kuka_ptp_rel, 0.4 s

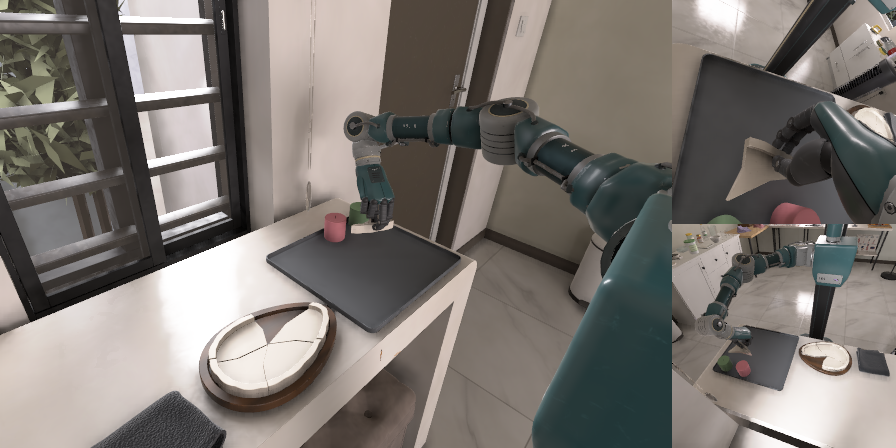R joints 97 37 -116 49 -53 105 36, 569 -307 75, 6 -4 -100, -89 45 -7, 6, tips 14 37 124, 24 57 125, 6 58 124, -10 41 57, -21 41 52. Torso joints 618. Base. Camera 109 356 514, 58 -65 -49, -72 -69 6

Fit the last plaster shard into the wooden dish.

PTP_REL {A1 2.12, A2 -6.69, A3 -2.06, A4 8.11, A5 -7.68, A6 3.47, A7 -15.54}
GRIP(0.0)
SET_thumb({thumb_x 0.0, thumb_y -1.1, thumb_z 0.0})
SET_ring({ring_x 0.0, ring_y 2.4, ring_z -1.6})
SET_little({little_x -0.5, little_y 1.3, little_z -1.1})
